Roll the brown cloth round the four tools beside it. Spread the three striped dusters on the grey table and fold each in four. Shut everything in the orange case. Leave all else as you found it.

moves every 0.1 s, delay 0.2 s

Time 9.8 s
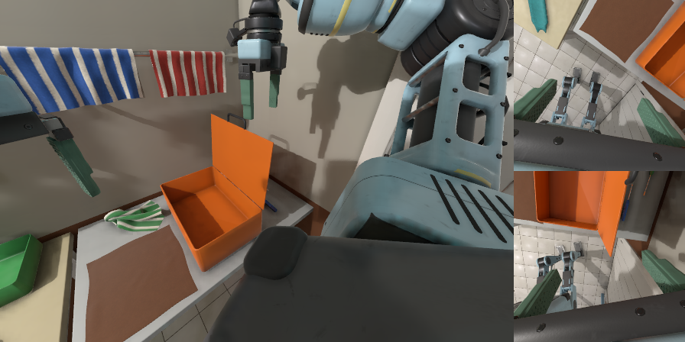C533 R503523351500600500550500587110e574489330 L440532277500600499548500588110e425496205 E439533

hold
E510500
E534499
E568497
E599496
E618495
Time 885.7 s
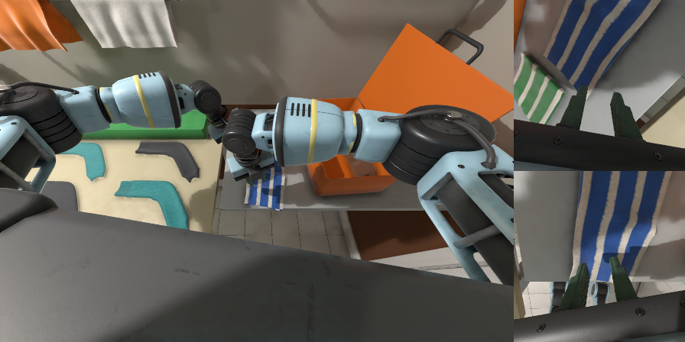C557 R503615316512599501591488539033e570546294 L487615351538593501415535461036e406545309 E509557

R517499508497484504500e519496497 L499498496490486507500
R517499508497484504503 L499498495491486507504
R516499508497483503500 L500498495491485505500
R514501508498483502500 L502501492492485504500
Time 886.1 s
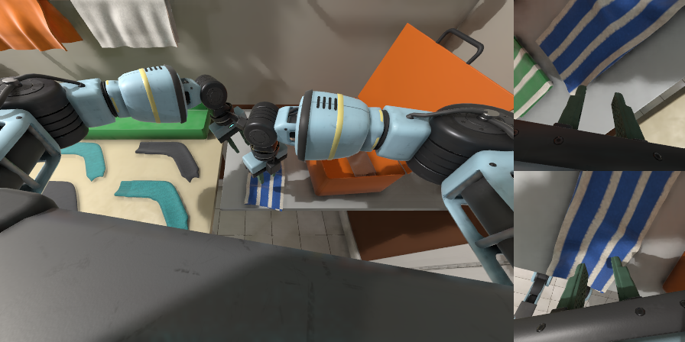C557 R510614319506600500580496560036e578545292 L487614350529596494423520439040e410543311 E509557

R510503508499483501500 L505502490494484502500
R508505508499482500500 L508504488496483501500e499497500
R507506508499482500500 L509505487497482500500e499497500
R506506509499482499503 L510505486498482500503e499498500
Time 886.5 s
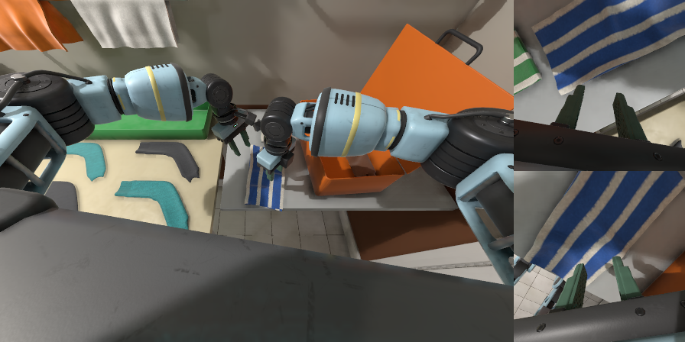C557 R516615323503600498561499579036e582546291 L489615346526596491439509421040e412543311 E509557

R506506509500482499500 L510505486497482500500
R506506508500481499500 L509506486497482500500
R507505508500482499500 L510505487498482499500
R507506508499482499500 L510505486497482499500
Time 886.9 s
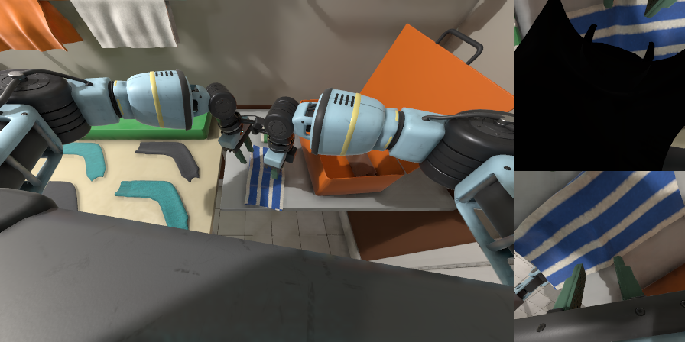C557 R518617326504600499537500593039e582547291 L493617340528596494463505407043e411542311 E509557

R506507508499482499500 L509505486497482500500
R506506509500483499500e499498500 L509505487497482500500e503498501
R505504507500486500500 L508504489498486500500e503498501
R504503505500490500500 L506503492499490500500e502499501
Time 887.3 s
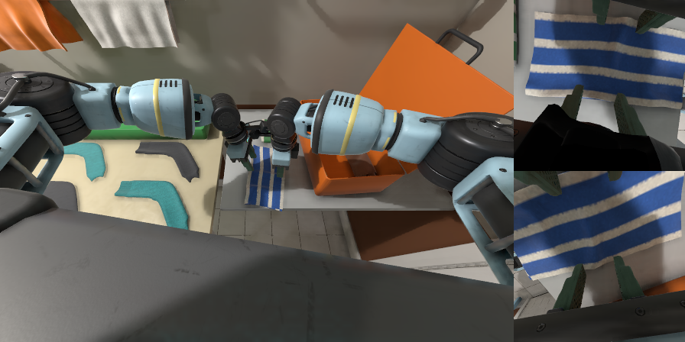C557 R521620330506600499511500599039e581547291 L497619334529596498489502401043e412543311 E509557

R502503502500495500500 L503502496499495500500e500501500
R501500501500498500500
hold
L499501500500500500500
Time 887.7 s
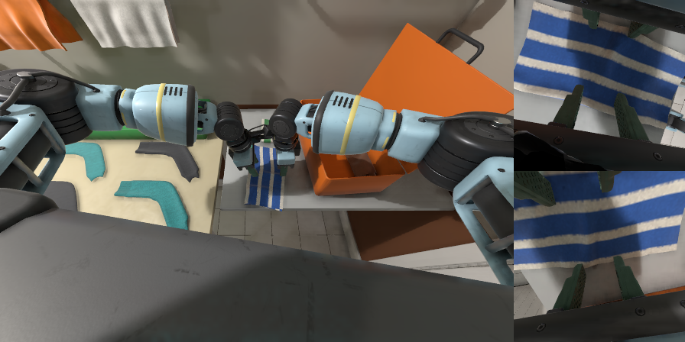C557 R522621332506600500498500600039e581547291 L499620331530595501502500400043e413543311 E509557

hold
R500501500500500500503
R499502499500501500500 L499502500500501501500
R499504498500503501500 L498504500500502503503
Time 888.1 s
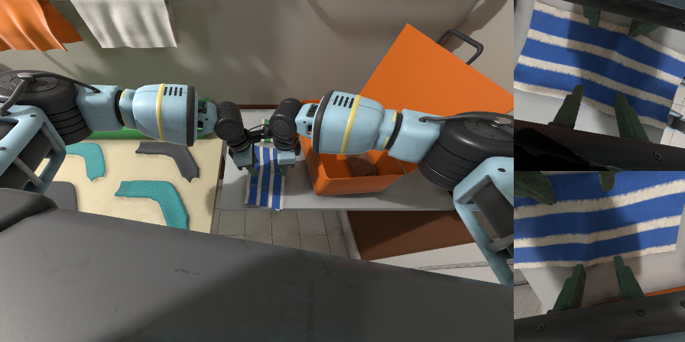C557 R523621332506600500498500600039e581547291 L499620331530595501502500400043e413543311 E509557

R498506497500504501500 L497507501500504504500
R499508496501505502504 L495508501500505505500
R498509496501505502500 L494510501500505506500
R498509496500505502500 L495509501501505507500
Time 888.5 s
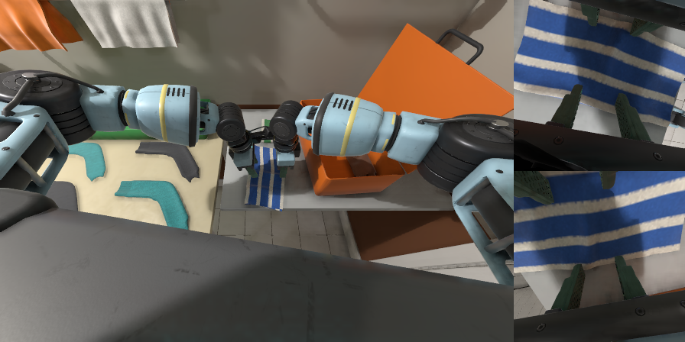C557 R522623331505600500502500600046e582549291 L498622332525597499498500400046e415543312 E509557

R498507496500504501500 L496508501501504506500
R499505498500503501500 L497505502500503503503
L498503500
R500501500500501500500 L499501500500500501500
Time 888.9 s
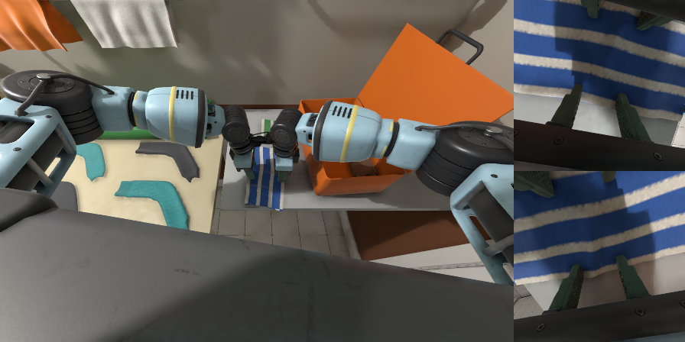C557 R521626329503600500509500600046e583551290 L495626332517599499491500400046e418544313 E509557

L500500500500500501497
R500500499
hold
hold
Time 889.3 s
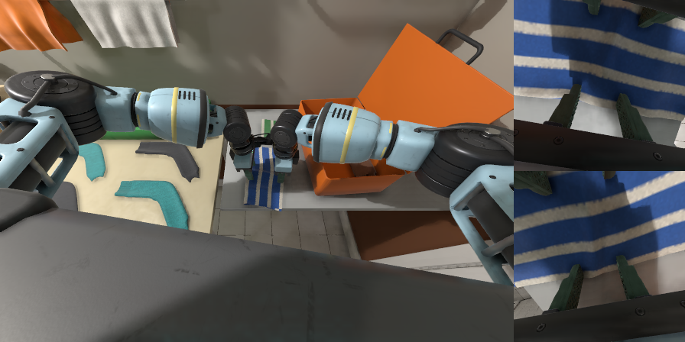C557 R521627329502600500510500599046e583551290 L495626332516599498490500401046e418544313 E509557

hold
L500501500
R500502500 L500502500501500500503
R500504500 L500503500
R500504500 L501504500
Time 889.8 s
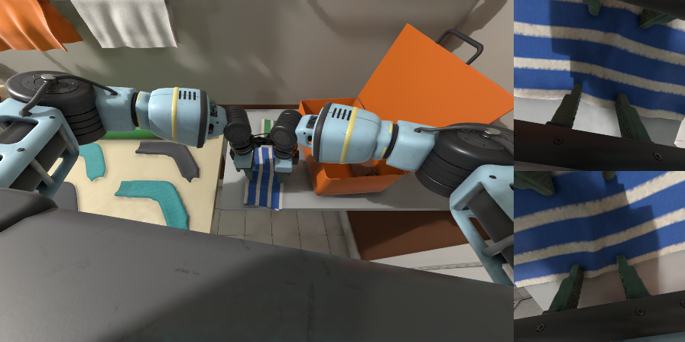C557 R521627329502600500510500599046e583551290 L495627332516599499490500401049e418544313 E509557

R500503500500500500494 L501504500499500500491
R500504500 L500503500
L500503500
L500504500
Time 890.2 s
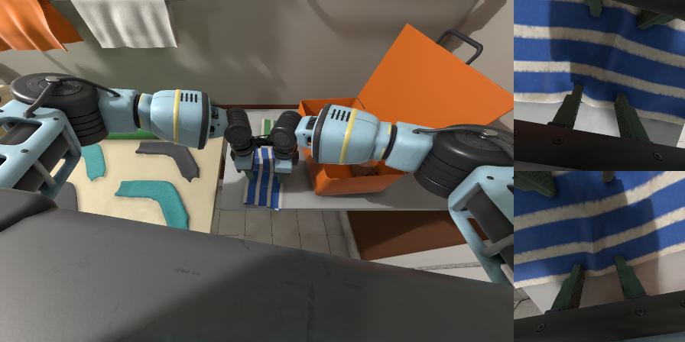C557 R521628329502600500510500599041e582552290 L496628332516599498490500401040e419545313 E509557

R500504500500500500495 L500504500500500500496
L500503500
R501503500
hold
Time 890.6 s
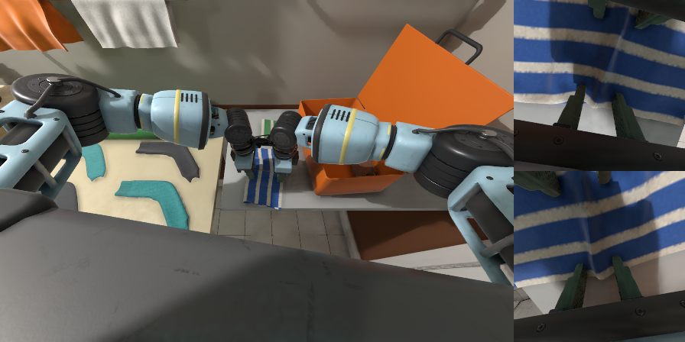C557 R521628329502600500510500599036e583552290 L496628332516599499490500401037e419545313 E509557

R501503500500500500494 L499503500500500500494
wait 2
R501504500 L500504500
R501504500500500499495 L500504500500500500494
L499503500
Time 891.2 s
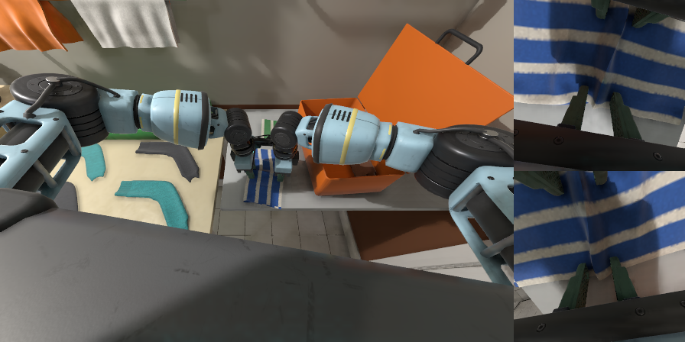C557 R521628329502600500510499599030e583552290 L496628332516599499490500401031e419545313 E509557

hold
R500503500499500500500
R501503500499500500494 L499504500500499500495
hold
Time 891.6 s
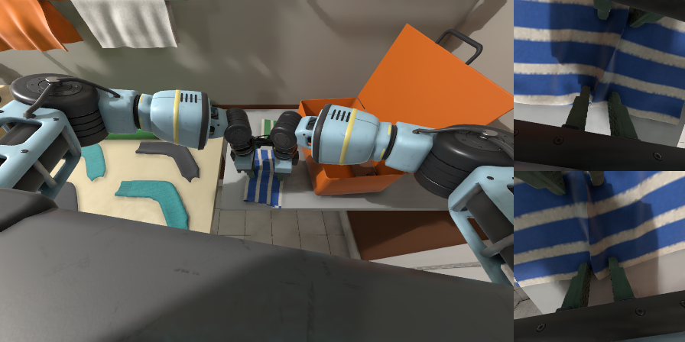C557 R521628329502600500510499599026e583552290 L496628332516599499490501401025e419545313 E509557

R501504500
hold
R501504500500500500494 L499503500499500501493
L499504500
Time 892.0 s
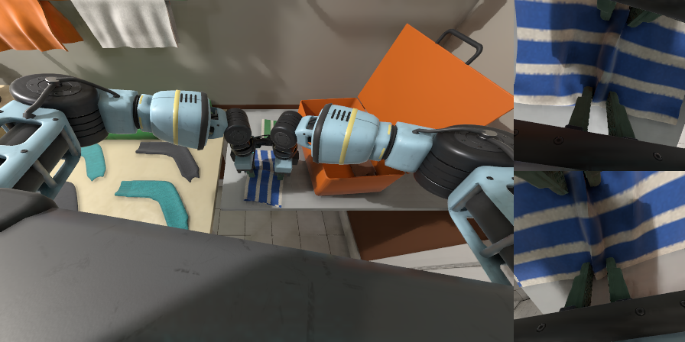C557 R521628329502600500510500599020e583552290 L496628332517599499491501400021e418545313 E509557

hold
L499504500500500500500
R501503500500500499495 L499504500500500500495
hold
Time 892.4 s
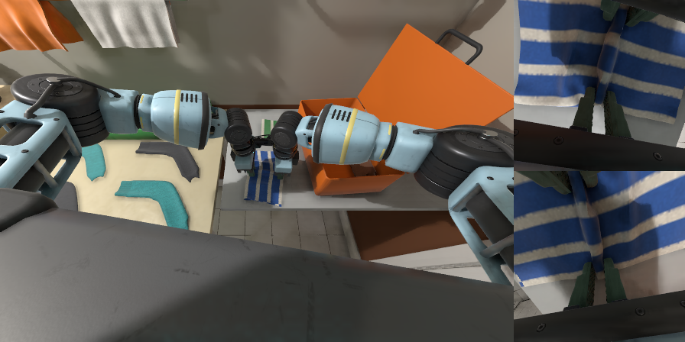C557 R521628329501600500510500599015e583552290 L496628332516599499491500400015e419545313 E509557

R501504500 L499503500
hold
R501504500499500500495 L499504500500500500495
hold
hold
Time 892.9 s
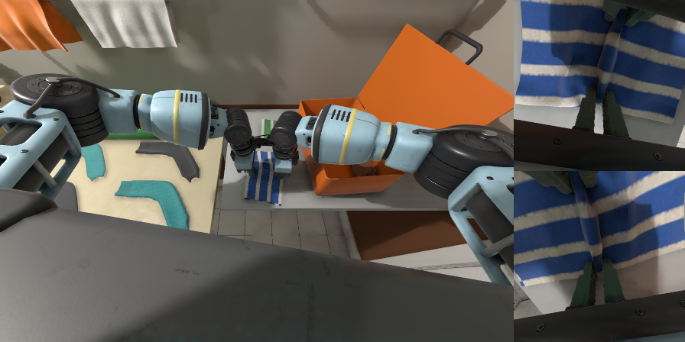C557 R521628329502600500510499599010e583552290 L496628333516599499491500400009e419545313 E509557

hold
R501503500500500499495 L499504500499500501495
hold
R501504500
L499503500500500500500
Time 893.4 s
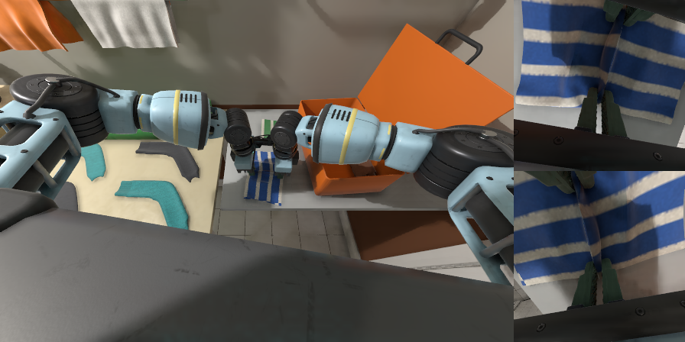C557 R521628329502600500510500599009e582552290 L496628333516599499490500400008e419545313 E509557

hold
L499504500
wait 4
R501503499 L499503500
R501502499 L499502500
R501500500 L499501500499500500500
R501498500 L499499500
